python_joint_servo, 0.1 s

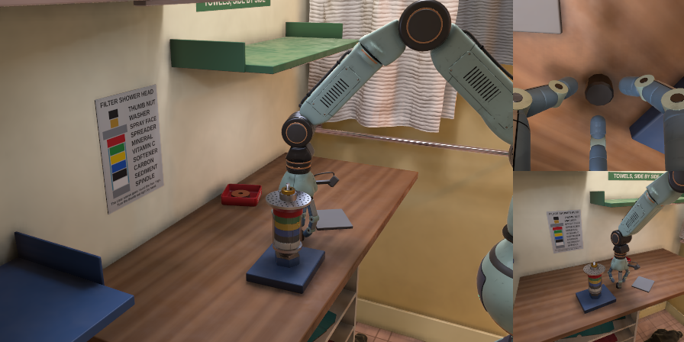R joints -12 29 100 -3 41 -83, 472 110 34, 0 0 -100, -12 99 0, 48, tips 0 -32 147, 28 16 147, -28 15 147. Torso joints 229. Base. Camera 8 1182 599, 45 -83 -34, -88 -47 -1
arm.servo_j([-0.216, 0.510, 1.750, -0.047, 0.719, -1.446])
arm.gripper.move(0.048)
arm.move_thumb(0.000, -0.032, 0.147)
arm.move_index(0.028, 0.016, 0.147)
arm.move_middle(-0.028, 0.015, 0.147)
torso.move(0.229)
base.move(0.000, 0.000, 0.000)

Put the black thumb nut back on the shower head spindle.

arm.servo_j([-0.216, 0.529, 1.753, -0.049, 0.696, -1.445])
arm.move_index(0.027, 0.016, 0.147)
